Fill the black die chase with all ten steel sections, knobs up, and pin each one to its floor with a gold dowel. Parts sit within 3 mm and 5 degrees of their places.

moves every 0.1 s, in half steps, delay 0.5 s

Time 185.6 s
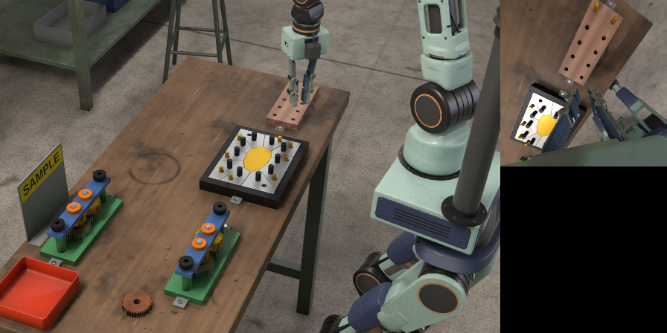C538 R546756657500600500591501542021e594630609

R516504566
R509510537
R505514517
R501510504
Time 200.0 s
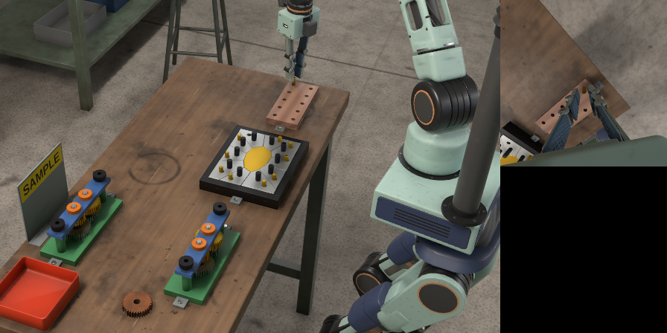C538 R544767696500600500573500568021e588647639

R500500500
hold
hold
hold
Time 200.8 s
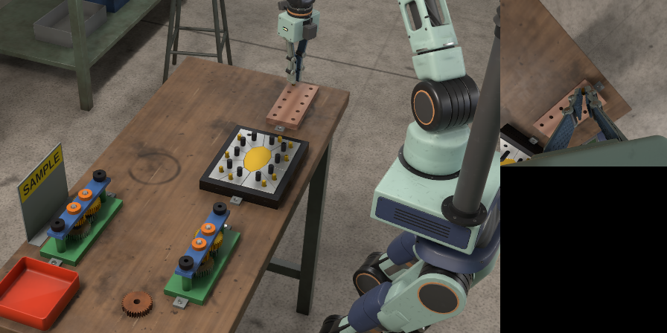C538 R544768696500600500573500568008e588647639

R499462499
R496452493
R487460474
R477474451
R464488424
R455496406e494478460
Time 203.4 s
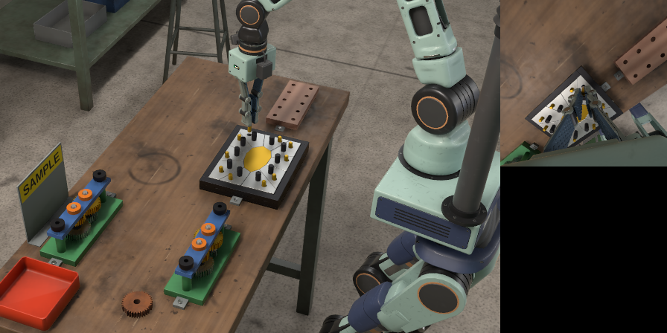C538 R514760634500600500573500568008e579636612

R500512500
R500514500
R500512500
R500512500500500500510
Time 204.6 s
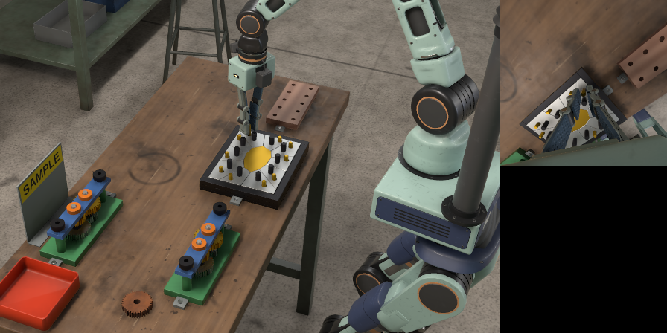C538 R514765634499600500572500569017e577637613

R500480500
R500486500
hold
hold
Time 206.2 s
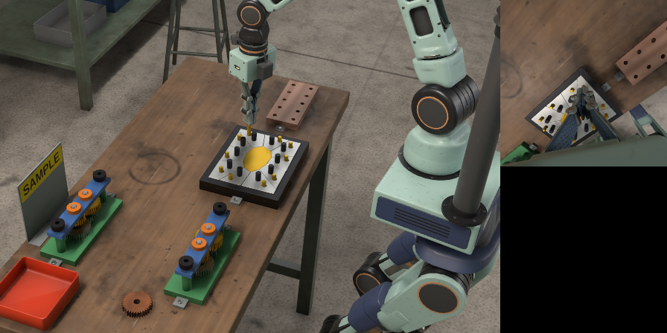C538 R514761634499600501573500569000e579636611

R500534500e486514518
R500526500
R499524501
R499516501
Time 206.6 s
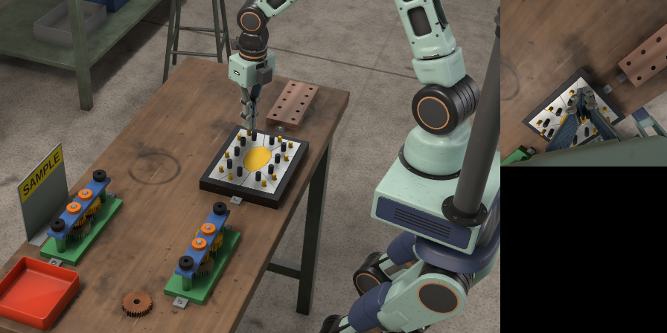C538 R514764634499600501572500569000e577637612

R499508501
R500506500
hold
hold
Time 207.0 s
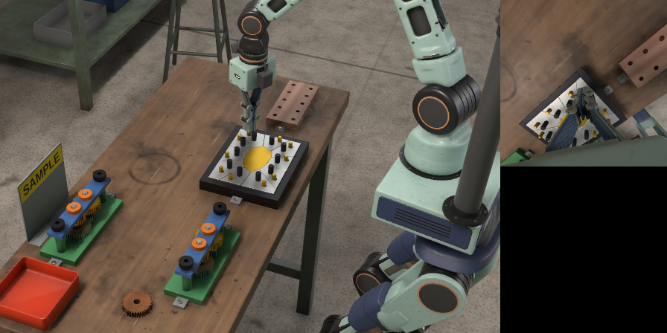C538 R514766634499600501572500569000e577637614

R500500500
R500490500
R500470500
R500452500500500500540
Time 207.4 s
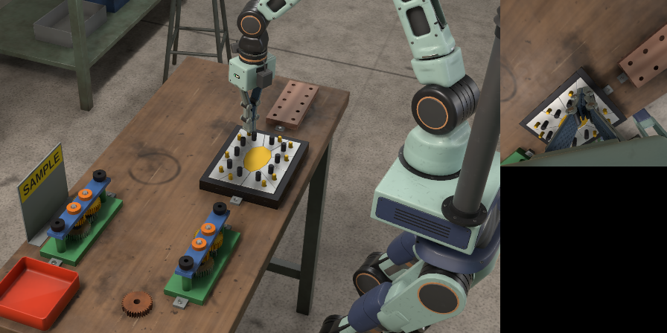C538 R514766634499600501573500569000e577637614

R500438500499500499540
R500426500499500499540
R499422501500500500540
R500424500500500500540
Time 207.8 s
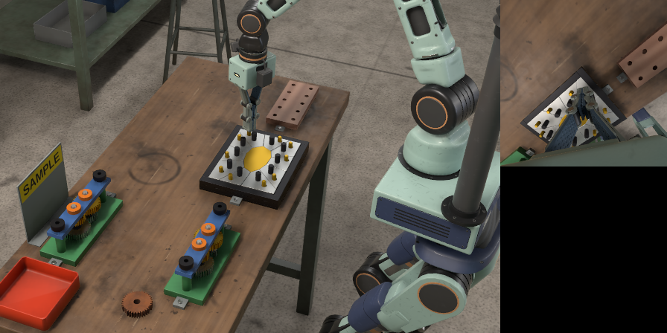C538 R514763634499600501572500569000e579636612

R500436500500500500540
R500446500500500500540
R500464500499500499540
R500480500499500499540
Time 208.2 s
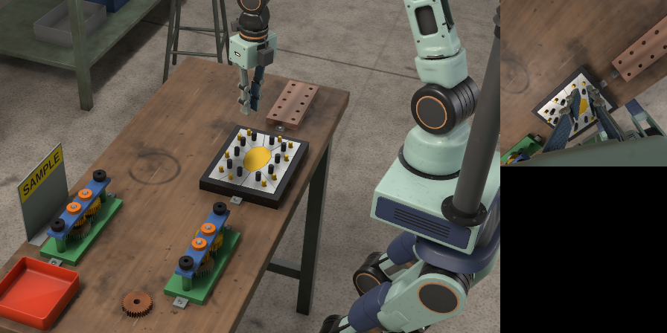C538 R514747634499600500573500569032e585632607

R499492501500500500540
R500498500500500500535
hold
hold
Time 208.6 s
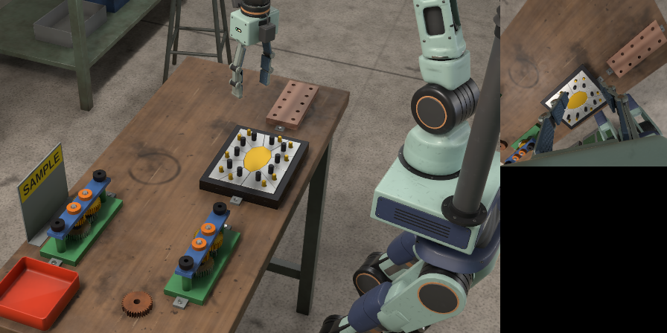C538 R514735634499600500573500569089e589630604

hold
hold
hold
hold
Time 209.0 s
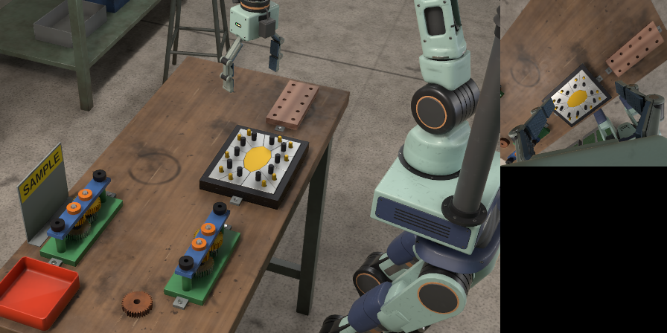C538 R514734634500600500573500569138e590630604

hold
hold
hold
hold
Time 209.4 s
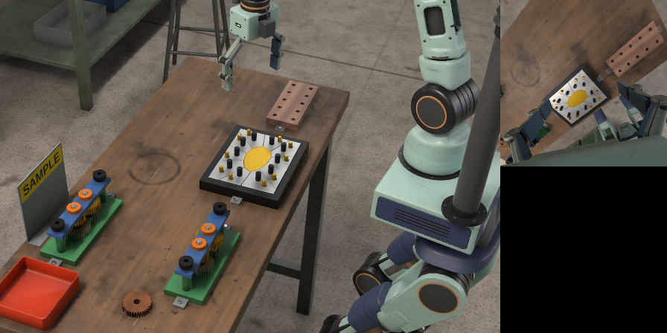C538 R514734634500600500573500569138e590630604

hold
hold
hold
hold
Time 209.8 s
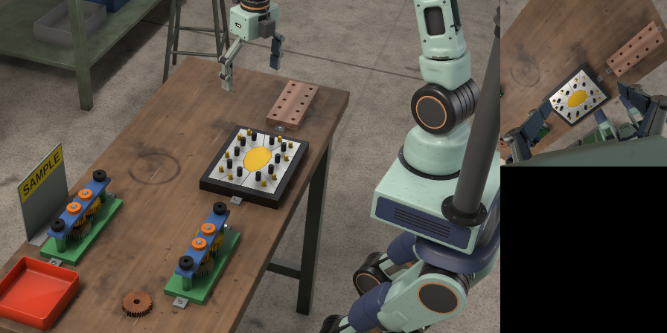C538 R514734634500600500573500569138e590630604

done
